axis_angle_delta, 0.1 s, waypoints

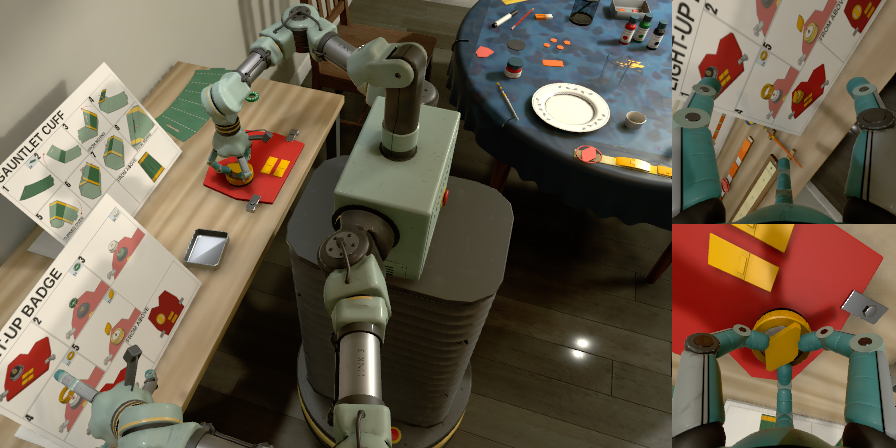R 464 -136 834, 0 0 -100, 12 99 0, 34, tips 0 -26 132, 21 12 131, -21 13 131. L 370 535 986, 71 -23 -66, -49 -84 -24, 142, tips 0 82 147, 71 -41 147, -71 -41 147. Base. Camera -113 730 1876, 21 -59 -78, -95 -32 -1

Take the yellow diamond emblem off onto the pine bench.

right position: 0.0 0.0 0.0; rotation: -0.07 0.25 0.97 1.0; gripper: 1.9; thumb: 0.0 0.8 -0.2; index: -0.6 -0.5 -0.3; middle: 0.6 -0.5 -0.3
left position: 0.0 0.0 -0.1; rotation: 0.21 -0.03 -0.98 0.4
base: 0.0 0.0 0.0
